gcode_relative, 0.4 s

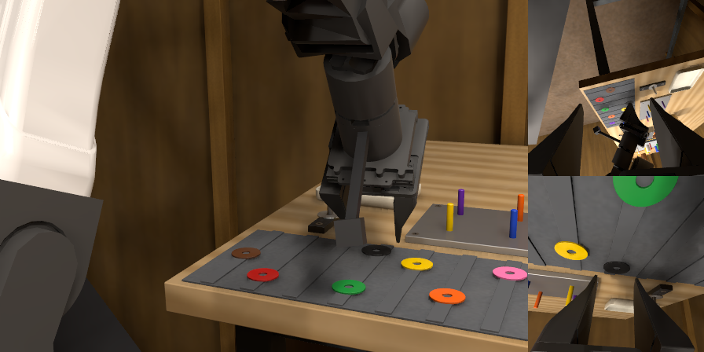R 454 -89 27, 46 41 -79, -67 74 0, 42. L 214 166 182, 40 -37 -84, 82 54 16, 75. Camera 53 -624 249, 45 86 -24, 88 -47 -3

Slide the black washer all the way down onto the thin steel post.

T1 G91 G1 X0.7 Y-0.3 Z-11.0 A-0.4 B0.5 C0.1 S34.5
